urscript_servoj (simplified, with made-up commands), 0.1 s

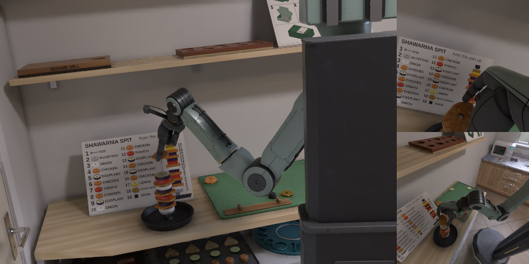R joints -70 28 110 -27 -101 58, 361 564 1147, -1 36 -93, 100 9 3, 46, tips 20 12 148, 19 100 150, 8 54 77, -13 51 68. Torso joints 748. Base. Camera -1034 226 1617, 95 13 -28, 11 -99 -9
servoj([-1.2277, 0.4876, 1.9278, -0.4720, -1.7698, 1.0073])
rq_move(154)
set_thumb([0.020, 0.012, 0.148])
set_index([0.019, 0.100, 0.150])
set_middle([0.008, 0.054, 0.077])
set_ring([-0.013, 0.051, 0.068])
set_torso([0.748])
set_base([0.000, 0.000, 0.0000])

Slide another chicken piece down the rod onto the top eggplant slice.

servoj([-1.2320, 0.4832, 1.9346, -0.4748, -1.7723, 1.0087])
rq_move(187)
set_thumb([0.021, 0.019, 0.147])
set_index([0.020, 0.094, 0.150])
set_middle([0.008, 0.054, 0.076])
set_base([0.000, 0.000, 0.0001])
